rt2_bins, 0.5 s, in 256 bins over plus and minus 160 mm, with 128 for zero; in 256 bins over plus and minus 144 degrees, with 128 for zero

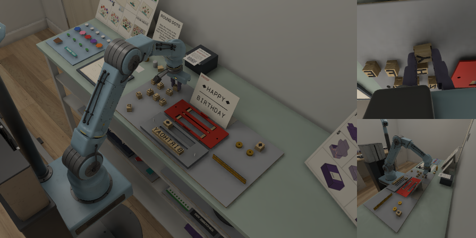R 591 84 38, 1 0 -100, 16 -99 0, 23. Camera -190 -774 1087, 46 49 -74, 73 -68 0

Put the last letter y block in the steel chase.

0 121 120 209 128 128 110 209
